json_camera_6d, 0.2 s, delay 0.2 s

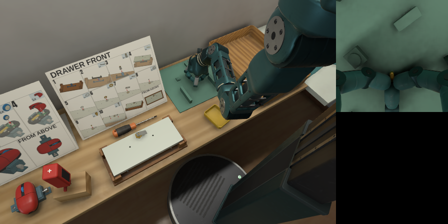R 133 -146 1070, -3 53 85, 80 52 -30, 2, tips 0 -11 136, 10 6 135, -5 3 133. Base. Camera 831, 3 -53 -85
{"arm": {"position": [0.133, -0.146, 1.070], "rotation": [0.603, -0.668, 0.435, 0.797, 0.524, -0.299], "gripper": 0.002, "thumb": [0.000, -0.011, 0.136], "index": [0.010, 0.006, 0.135], "middle": [-0.005, 0.003, 0.133]}, "base": [0.000, 0.000, 0.000]}

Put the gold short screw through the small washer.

{"arm": {"position": [0.133, -0.147, 1.068], "rotation": [0.603, -0.668, 0.435, 0.797, 0.524, -0.299], "gripper": 0.000, "thumb": [0.000, -0.009, 0.135], "index": [0.008, 0.004, 0.135], "middle": [-0.006, 0.003, 0.134]}, "base": [0.000, 0.000, -0.001]}
